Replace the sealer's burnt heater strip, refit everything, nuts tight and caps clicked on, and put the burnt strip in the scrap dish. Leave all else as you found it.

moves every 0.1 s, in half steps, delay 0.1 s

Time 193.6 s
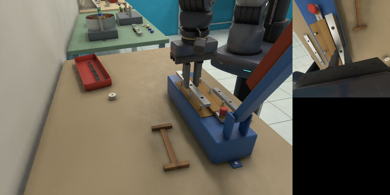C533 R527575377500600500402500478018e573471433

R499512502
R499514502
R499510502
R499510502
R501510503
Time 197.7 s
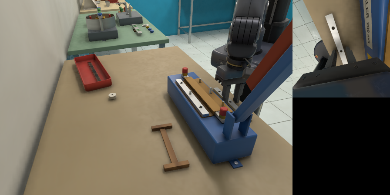C533 R564601390500600500402500478032e584469429

hold
R499500502500500500468
hold
hold
R501498503
R501492503
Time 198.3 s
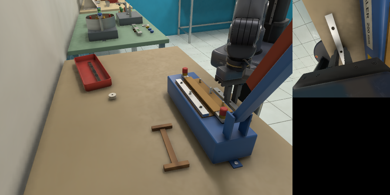C533 R564601390500600500402500478018e584469429

R499464502
R499434502
R497412501
R491402497
R471408487
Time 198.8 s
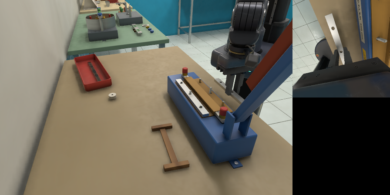C533 R564585390500600500402500478018e590462441

R451424476
R429450466
R420476463
R432506469
R453524477
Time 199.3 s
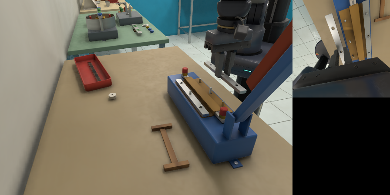C533 R547571382500600500402500478018e583464439

R476520489
R492506497
hold
R501498503
R501500503
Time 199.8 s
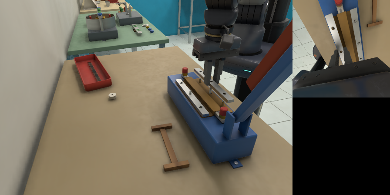C533 R543575380500600500402500478018e581466436

R501506504
R501512504
R501514503
R501512503
R501510503
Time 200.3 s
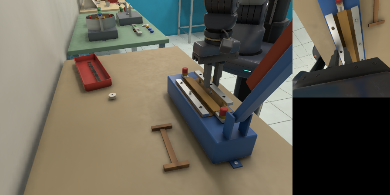C533 R543578380500600500402500478018e580467435

R499510502
hold
hold
hold
R501504503
R503510503
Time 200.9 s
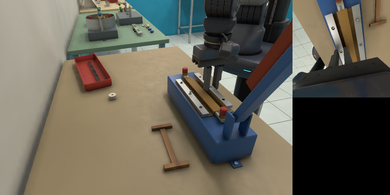C533 R543580380500600500402500478018e580467434

R504514501
R502514501
hold
hold
R501500503500500500510
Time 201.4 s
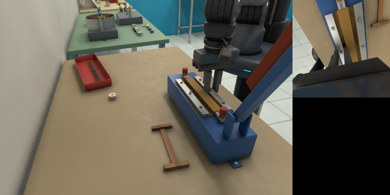C533 R543582380500600500402500478018e579468433

R501500503500500500503
R501498503
R499488502
R499476502
R499462502
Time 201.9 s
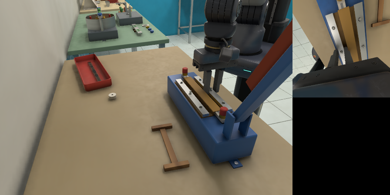C533 R543581380500600500402500478021e580467434

R499456510500496500500
R496462545500470500500
R495476585500442500500
R493488602498434499500
R493496604500438500500
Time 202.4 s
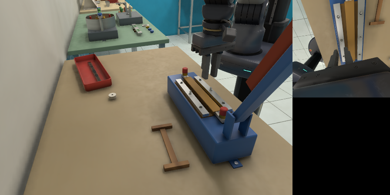C533 R543572392500600500413499452021e584461447

R493498602502438501500
R494498600502440501500
R494500600500442500500
R492502599500442500500
R493512597502440501500
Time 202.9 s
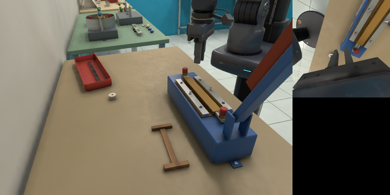C533 R541572420500600499453499412021e589456461

R493526591502440501500
R495550575500442500500
R496570554500442500500
R497574531502448501500
R498564512502458501500
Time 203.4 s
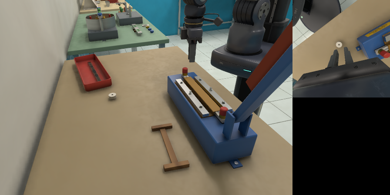C533 R540587440500600500511500401021e581458462

R501538504502476501500
R499512502499492502500
R500500500
R502498501500500500500
R502498501500500500524
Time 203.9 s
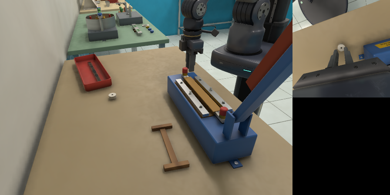C533 R540592441500600500521500402021e576459460

R500498500500500500500
hold
hold
hold
hold
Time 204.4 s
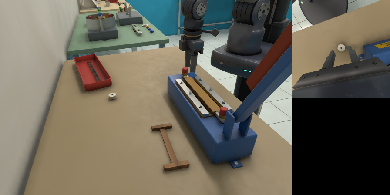C533 R540592441500600500522500402045e577459460

R500502500
R500518500
R500532500
R499536502
R499530502
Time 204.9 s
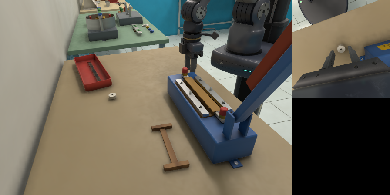C533 R540598441500600500522500402045e571462457

R500518500
hold
hold
hold
R499498502500500500460
R499498502500500500460
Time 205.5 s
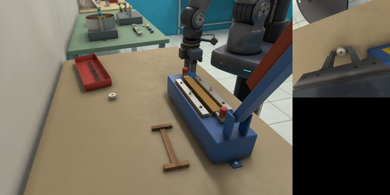C533 R540600440500600500522500402039e569463456

R500500500500500500461
R502500501
hold
hold
R499480502
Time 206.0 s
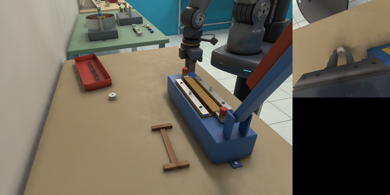C533 R540599441500600500522500402025e569463456

R500446500
R501418498500494500500
R502404494500482500500
R502404475500476500500
R503416450500478500500
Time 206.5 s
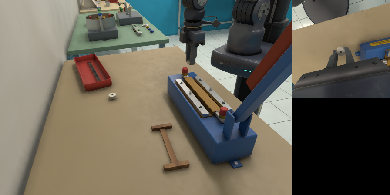C533 R540579438499600500532500405025e588455465

R504438425500478500500
R506466407501478498500
R507488398499480497500
R505498396498480499500
R505500396498480499500
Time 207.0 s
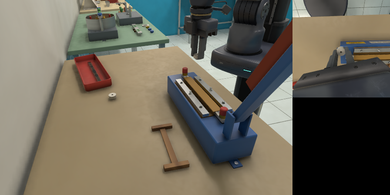C533 R541570410500600501552501415025e588457458

R505500396498480499500
R507500396498480499500
R507502396498480499500
R505510408498482499500
R503524431500488500500
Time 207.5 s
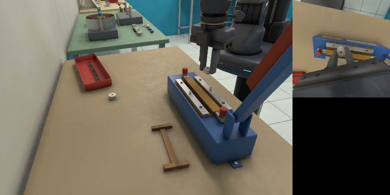C533 R542571385500600500565500424025e582463441

R502526458499494502500
hold
hold
R501498504
hold
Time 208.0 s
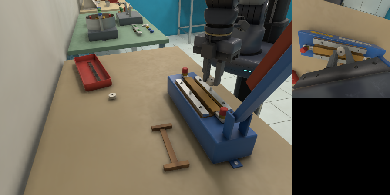C533 R543574380500600500567500426025e581466437

hold
R499506502
R499512502
R501514503
R501514503
R499514502
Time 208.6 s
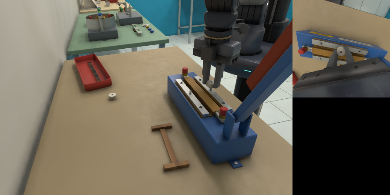C533 R543577380500600500567500426025e580467435

R499512502
hold
R499504502
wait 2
R499504502500550500500
R499504502500600500500
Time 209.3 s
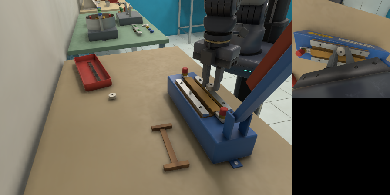C533 R543579380500600500556500417025e580467435

R499504502500618500500
R499504502500620500500
R500502500500620500500
R500502500500618500500
R500502500500618500500
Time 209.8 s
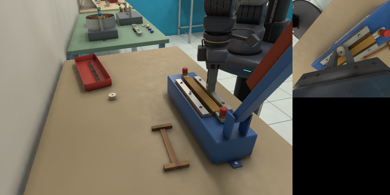C533 R543579380500600500461500408025e580467435

R500502500500620500500
R498502499500620500500
R499502497500618500500
R499502497500618500500
R499502497500620500500
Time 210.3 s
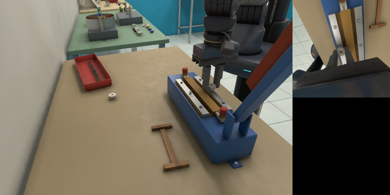C533 R543579380500600500400500494025e580467435

R497502497500620500500
R496502499500620500500
R496502499500620500500
R496502499500620500500
R496502499500620500500
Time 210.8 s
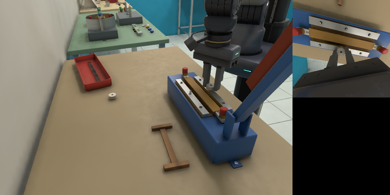C533 R543579380500600500451500587025e580467435

R496502499500618500500
R496500501500620500500
R496500501500620500500
R496500501500620500500
R496500501500620500500
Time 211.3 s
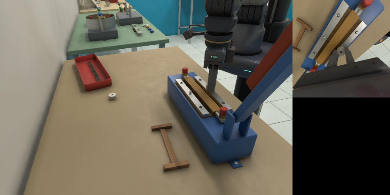C533 R543579380500600500566500575025e580467435

R495500502500618500500
R495500502500618500500
R497500503500618500500
R497500503500610500500
R497500503500570500500
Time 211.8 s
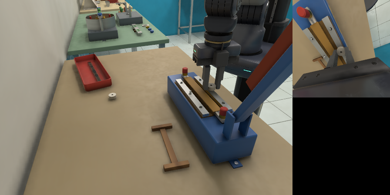C533 R543579379500600500597500477025e580467435

R497500503500526500500
hold
hold
R499500504500500500510
R499500504500500500509
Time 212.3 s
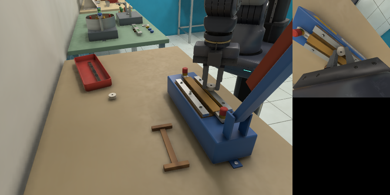C533 R543579380500600500594500466025e580467435

hold
hold
R500498500500476500500
R500498500500430500500
R499498502500398500500
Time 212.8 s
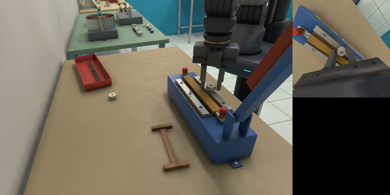C533 R543579380500600500598500480034e580467435

R499498502500388500500
R499498502500388500500
R501500503500388500500
R501500503498388499500
R501498503498386499500
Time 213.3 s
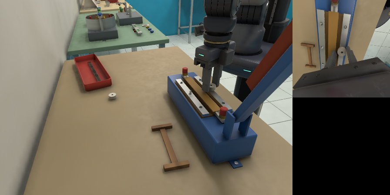C533 R543579380500600500566500575034e580467435

R499498502500386500500
R499498502500388500500
R499498502500386500500
R499498502500386500500
R502500501500388500500
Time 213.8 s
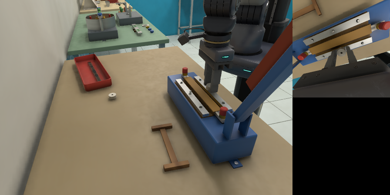C533 R543579380500600500464500593034e580467435

R501500503500388500500
R501498503500386500500
R499498502500388500500
R499498502500388500500
R499500502500386500500
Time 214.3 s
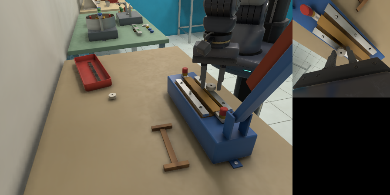C533 R543579380500600500401500514034e580467435

R499500502498386499500
R501498503498386499500
R501498503500388500500
R499498502499388502500
R499500502500412500500
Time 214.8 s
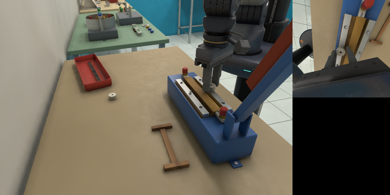C533 R543579380500600500440500420034e580467435

R501498503500458500500
hold
hold
hold
R499500502500500500466
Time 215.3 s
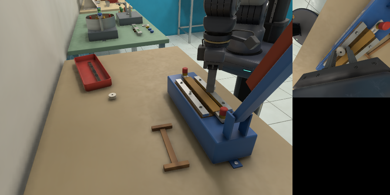C533 R543579380500600500466500406033e580467435

hold
hold
hold
R500498500498526499500
R500498500500572500500
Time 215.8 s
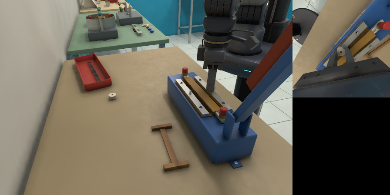C533 R543579380500600500459500409025e580467435

R500498500500602500500
R498498499500612500500
R498498499500614500500
R498498499500614500500
R498498499500612500500
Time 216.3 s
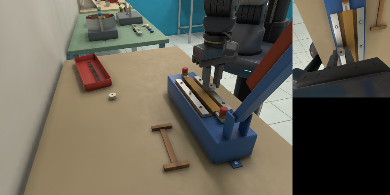C533 R543579380500600500401500488025e580467435

R498498499500612500500
R496498499502614501500
R496498499502614501500
R496498499500614500500
R496498499499614502500
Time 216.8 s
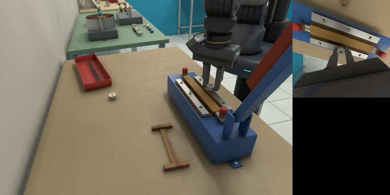C533 R543579380500600500442500581025e580467435

R496498499499614502500
R496498499500614500500
R496498501500614500500
R496498501502614501500
R496498501502614501500
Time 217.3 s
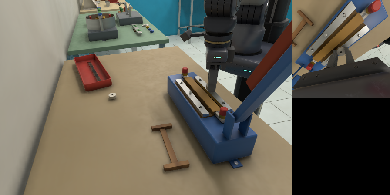C533 R543579380500600500543500590025e580467435

R496500501502616501500
R496500501502612501500
R495500502502612501500
R497500503502614501500
R497500503502614501500
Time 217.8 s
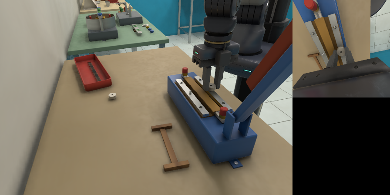C533 R543579380500600500600500505025e580467435

R497500503502588501500
R497500503500544500500
hold
hold
R497498501500500500510
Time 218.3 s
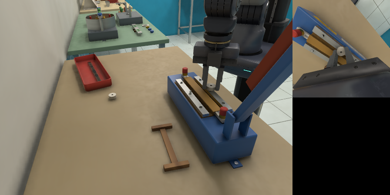C533 R543579380500600500594500466025e580467435

R497498501500500500509
hold
R501500504
R501500503500492500500
R501498503500452500500
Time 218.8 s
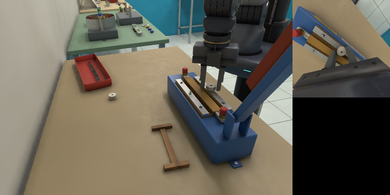C533 R543579380500600500596500473034e580467435

R499498502500410500500
R499498502500392500500
R499500502500388500500
R501500503500388500500
R501498503500386500500
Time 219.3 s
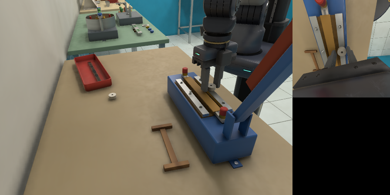C533 R543579380500600500580500559034e580467435

R501498503500386500500
R499498502500386500500
R499500502498386499500
R500500500498388499500
R499498502500386500500
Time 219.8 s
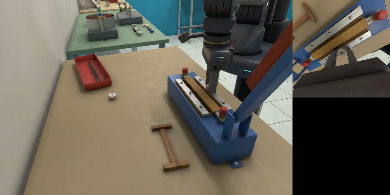C533 R543579380500600500486500599034e580467435

R501498503500388500500
R501498503500388500500
R499498502500386500500
R499498502500386500500
R501500503500388500500
